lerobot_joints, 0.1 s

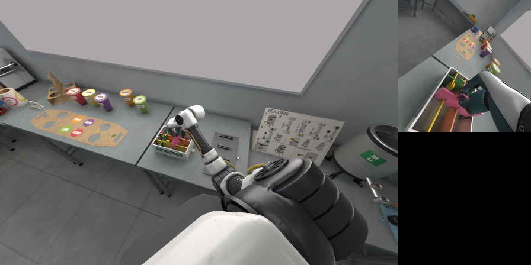R joints 17 9 102 31 -82 -31, 520 -206 148, 9 3 -100, 80 60 9, 0, tips 15 38 124, 23 52 126, 7 52 125, -10 43 56, -22 42 51. Torso joints 444. Base. Head -35 50. Camera 55 -48 742, 52 -36 -77, -57 -82 0
{"j1.pos": 17.1, "j2.pos": 8.9, "j3.pos": 102.2, "j4.pos": 31.1, "j5.pos": -82.3, "j6.pos": -31.1, "grip.pos": 0, "thumb_x.pos": 15.0, "thumb_y.pos": 38.2, "thumb_z.pos": 123.9, "index_x.pos": 23.4, "index_y.pos": 52.1, "index_z.pos": 125.6, "middle_x.pos": 6.8, "middle_y.pos": 52.5, "middle_z.pos": 125.4, "ring_x.pos": -9.8, "ring_y.pos": 42.5, "ring_z.pos": 56.0, "little_x.pos": -21.7, "little_y.pos": 41.6, "little_z.pos": 51.0, "t1.pos": 443.9, "forward.pos": 0.0, "left.pos": 0.0, "turn_left.pos": 0.0, "pan.pos": -35.1, "tilt.pos": 50.4}

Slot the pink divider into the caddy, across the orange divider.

{"j1.pos": 16.2, "j2.pos": 8.5, "j3.pos": 100.8, "j4.pos": 30.9, "j5.pos": -80.2, "j6.pos": -32.3, "grip.pos": 0, "thumb_x.pos": 17.0, "thumb_y.pos": 53.4, "thumb_z.pos": 118.4, "index_x.pos": 21.6, "index_y.pos": 44.8, "index_z.pos": 122.6, "middle_x.pos": 5.9, "middle_y.pos": 45.8, "middle_z.pos": 121.8, "ring_x.pos": -10.2, "ring_y.pos": 42.0, "ring_z.pos": 56.0, "little_x.pos": -21.2, "little_y.pos": 41.6, "little_z.pos": 50.9, "t1.pos": 443.9, "forward.pos": 0.0, "left.pos": 0.0, "turn_left.pos": 0.0, "pan.pos": -35.0, "tilt.pos": 50.4}
